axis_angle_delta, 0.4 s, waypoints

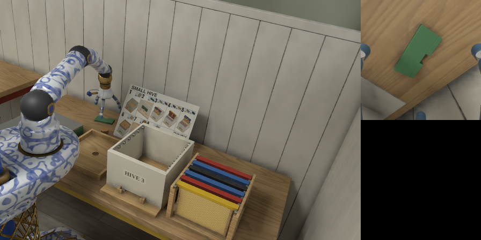R 658 237 806, 12 6 -99, 89 44 13, 142, tips 0 -82 147, 71 41 147, -71 41 147. Base. Camera -560 -905 1714, 77 41 -49, 53 -84 14

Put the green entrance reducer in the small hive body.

position: -4.7 -1.8 0.3; rotation: -0.42 0.85 -0.33 9.5; thumb: 0.0 0.0 0.0; index: 0.0 0.0 0.0; middle: 0.0 0.0 0.0
base: 0.0 0.0 0.0
